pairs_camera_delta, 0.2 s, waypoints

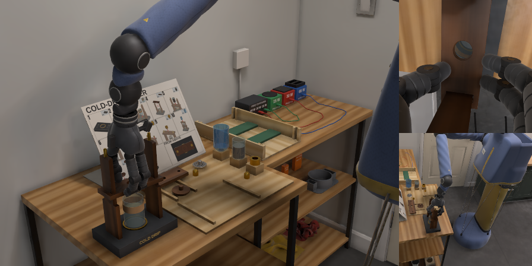R -195 128 1252, -8 87 49, 70 40 -60, 39, tips 0 -31 175, 15 30 178, -15 31 178. Camera 1560, -2 -92 -39

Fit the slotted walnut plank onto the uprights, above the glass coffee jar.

position x=+0 y=+17 z=+8 rotation rx=+0.1 ry=-0.2 rz=+0.2 grip=-15 thumb thumb_x=+0 thumb_y=+26 thumb_z=-11 index index_x=+0 index_y=-17 index_z=-5 middle middle_x=+0 middle_y=-15 middle_z=-4
